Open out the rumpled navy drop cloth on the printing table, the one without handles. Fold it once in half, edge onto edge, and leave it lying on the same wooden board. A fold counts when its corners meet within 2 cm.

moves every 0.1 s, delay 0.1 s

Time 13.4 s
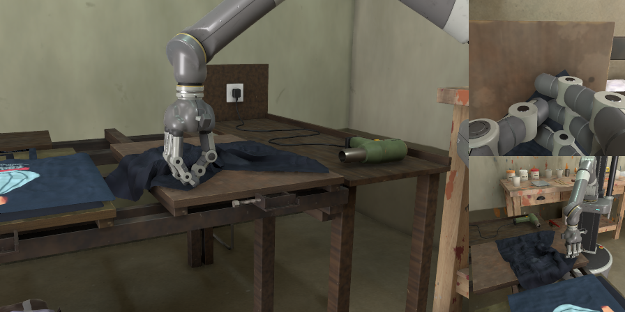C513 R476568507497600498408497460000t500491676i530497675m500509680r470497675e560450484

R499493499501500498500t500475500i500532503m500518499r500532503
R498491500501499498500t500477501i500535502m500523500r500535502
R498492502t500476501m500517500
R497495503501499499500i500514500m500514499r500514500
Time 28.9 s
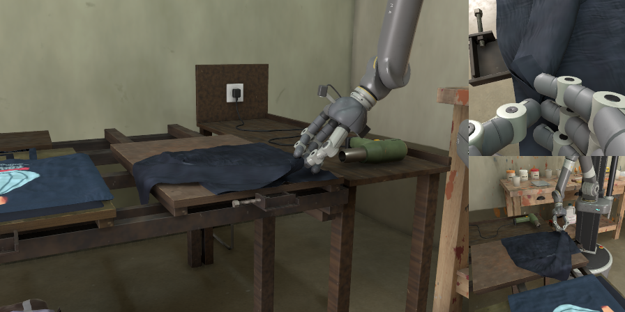C513 R546562523434574490486500599000t500482673i530496675m500502678r470497675e604420493

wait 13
R500499500i500501500
R501499500t500498500i500510502m500504499r500510502
R501499500t500486503i500528504m500518501r500528504
R501499501500501500500t500479503i500533503m500534501r500533503
R501499501t500481503i500524501r500524501
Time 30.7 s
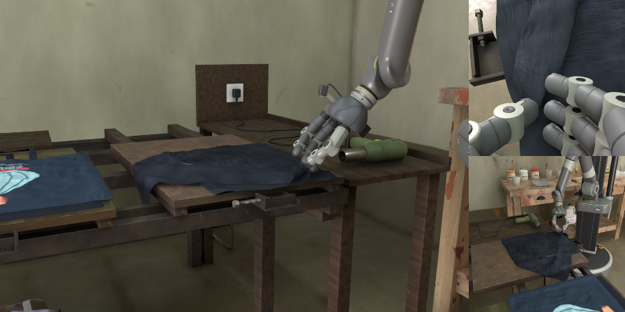C513 R546562523433574491486500599013t500475674i530513678m500512678r470514678e604420493

R501498500500500499500t500488501i500517500m500520500r500517500
R502496501i500511499r500511499
R502491502501500498500i500507500
R504482503501499496500
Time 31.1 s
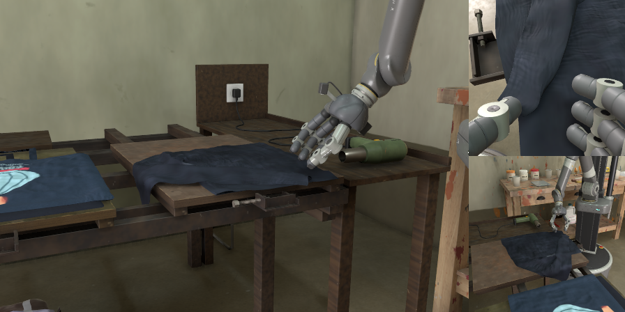C513 R547560524434575491487500599054t500460676i530536678m500538678r470536678e605419492

R504474503501499493500
R497471501501498491500i500501500
R485472498502497489500
R469479494503496488500
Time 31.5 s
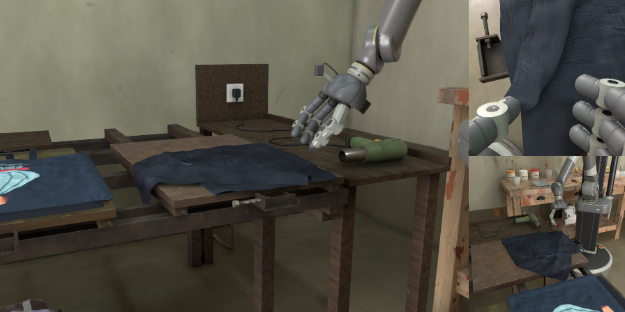C513 R547549524443582491485500599055t500460676i530538678m500538678r470538678e615413482

R456486489503495488500
R450491486502495489500
R450492486502495489500
R451493487502495489500
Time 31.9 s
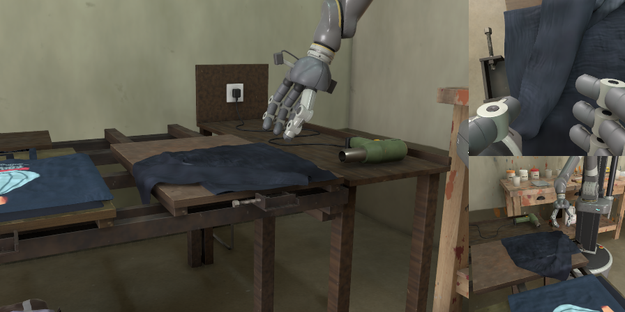C513 R528543520459591491477499597055t500460676i530538678m500538678r470538678e611413476

R450495488503496489500
R450498491503496490500
R449501493503495490500
R449505495503495491500
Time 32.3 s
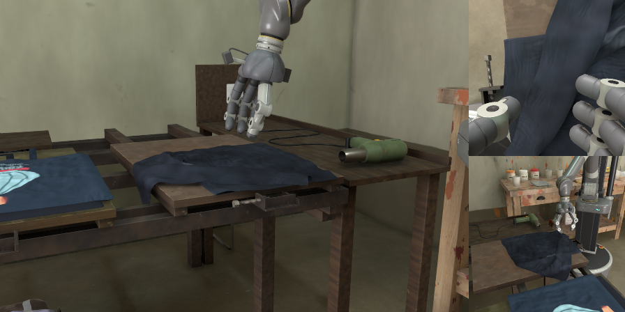C513 R506542515476597492470500595055t500460676i530538678m500538678r470538678e594419474

R449508497504495492500
R450510499504495492500
R450511500503495492500
R453511501503495493500
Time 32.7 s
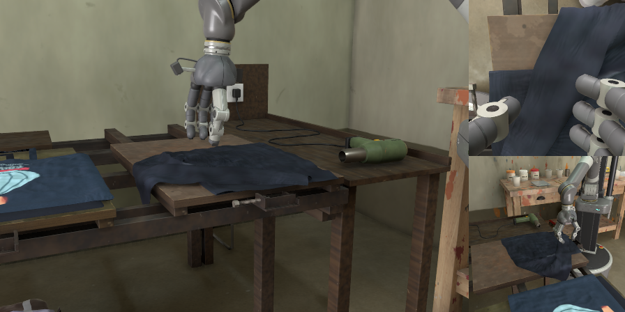C513 R484545514491600496463500593055t500460676i530538678m500538678r470538678e572434473

R459509501503495494500
R471506500502497496500
R482504500502499498500
R492501501501499500500
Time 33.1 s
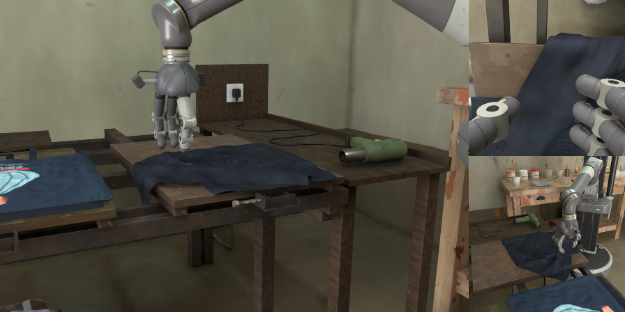C513 R469550514501600499458501591055t500460676i530538678m500538678r470538678e556453475

hold
hold
hold
R495502501503500502500
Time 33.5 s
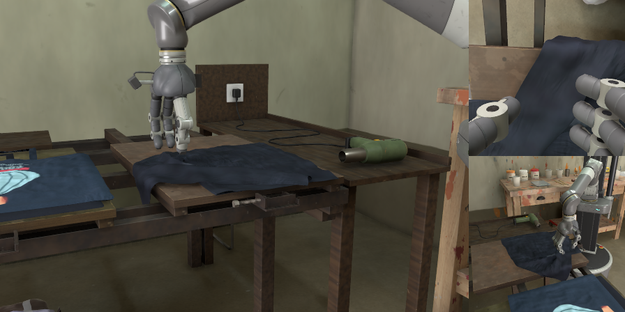C513 R468550514501600500457500590055t500460676i530538678m500538678r470538678e554455475

R489506502506500503500
R481512503510500506500
R474517505514500508500
R476517505514500507500
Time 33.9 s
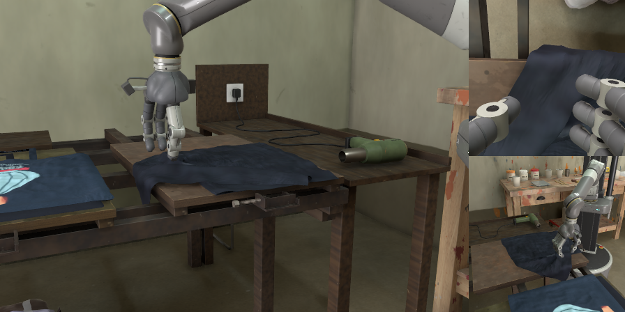C513 R459555516493599514458484589055t500460676i530538678m500538678r470538678e552458470

R481516503511500506500
R488515502507500504500
R494515501
R498514501
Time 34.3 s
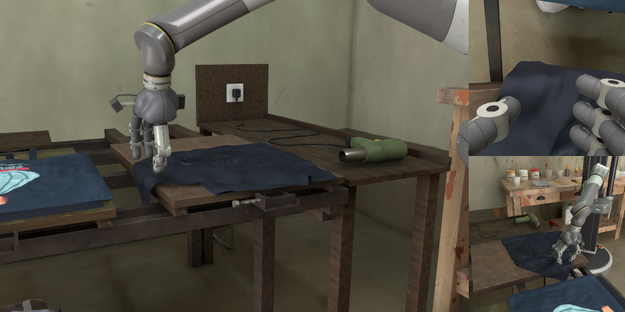C513 R453562517488596525459472587055t500460676i530538678m500538678r470538678e549463466

R499511501
R500507500
hold
hold
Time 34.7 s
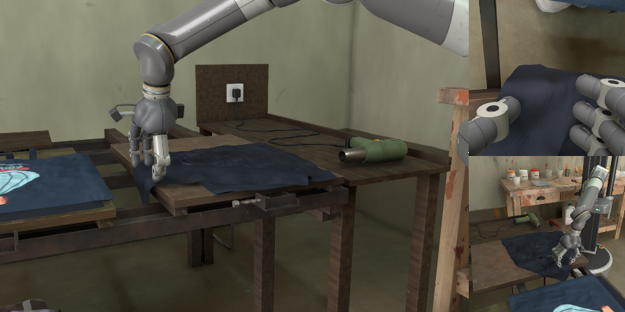C513 R453565517488596525459472587055t500460676i530538678m500538678r470538678e548464466

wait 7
R500501500
R500502500
R500502500
R500502500
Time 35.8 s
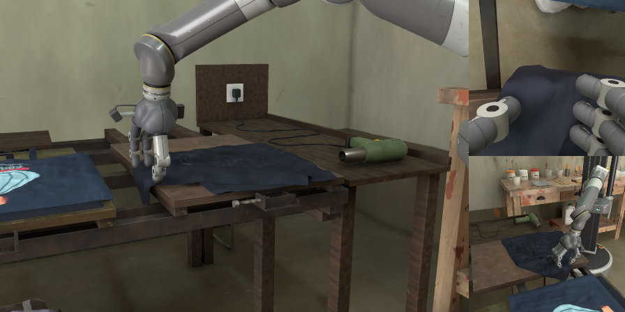C513 R453565517488596525459472587055t500460676i530538678m500538678r470538678e548465466

hold
hold
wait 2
R503502500
R508502501t500499500
